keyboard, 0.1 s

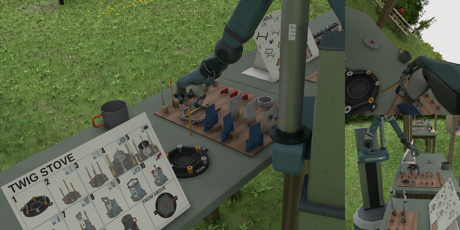R -8 588 1094, -9 100 5, -82 -10 56, 0, tips 18 36 106, 20 53 107, 6 44 66. Base. Camera 737, -5 49 87, 100 10 0

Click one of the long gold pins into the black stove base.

> a4 f1 s22 q2
